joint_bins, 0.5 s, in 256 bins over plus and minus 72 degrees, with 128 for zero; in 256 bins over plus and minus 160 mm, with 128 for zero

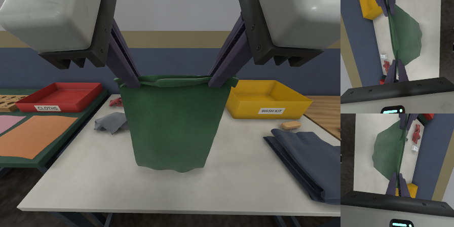R joints 128 33 -72 114 100 -102 -8, 404 -90 360, 60 8 -80, 80 1 60, 8. L joints 135 31 -79 113 102 -97 -6, 403 75 359, 60 -8 -79, -80 -1 -60, 7. Torso joints 284. Base. Head 0 36. Camera 158 0 449, 81 0 -58, 0 -100 0

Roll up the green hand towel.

128 128 128 128 128 128 128 16 128 128 128 128 128 128 128 10 128 84 128 128 128 128
